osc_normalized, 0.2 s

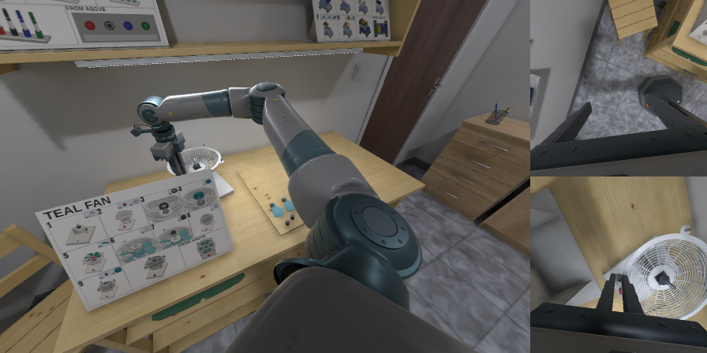R 677 -329 156, 0 -3 -100, 49 -87 2, 16. L 378 533 385, 0 0 -100, 0 -100 0, 128. Base. Head -56 40. Camera 102 -69 606, 43 -63 -64, -83 -56 0

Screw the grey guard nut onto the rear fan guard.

[-0.017, -0.020, 0.096, 0.000, 0.000, 0.000, 0.75, 0.000, 0.000, 0.000, 0.000, 0.000, 0.000, -1.00, 0.000, 0.000, 0.000, 0.000, 0.000]
